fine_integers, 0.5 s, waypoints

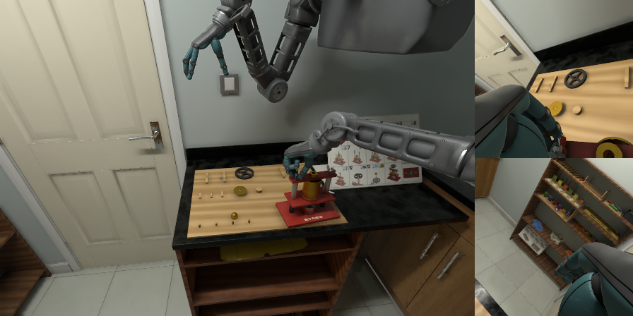R 412 -205 1342, 0 0 -100, 100 0 0, 96, tips 15 -12 123, 21 106 124, 4 106 125, -13 107 122. L 199 26 1052, 0 2 -100, -46 89 1, 7, tips 15 -36 124, 24 -58 125, 6 -58 124, -10 -41 58. Base. Camera 576 505 1465, -29 -81 -51, -94 35 -2
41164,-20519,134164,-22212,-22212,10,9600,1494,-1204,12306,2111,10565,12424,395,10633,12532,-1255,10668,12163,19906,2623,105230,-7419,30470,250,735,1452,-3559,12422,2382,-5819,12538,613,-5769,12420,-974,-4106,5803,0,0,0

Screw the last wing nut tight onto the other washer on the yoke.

41154,-20559,134194,-22203,-22215,16,9600,1492,-1200,12307,2112,10562,12425,393,10631,12533,-1256,10666,12164,19970,2482,105335,8230,30357,74,0,1643,-5770,11595,2170,-4774,12093,544,-4971,12010,-1025,-4241,5586,-6,3,0
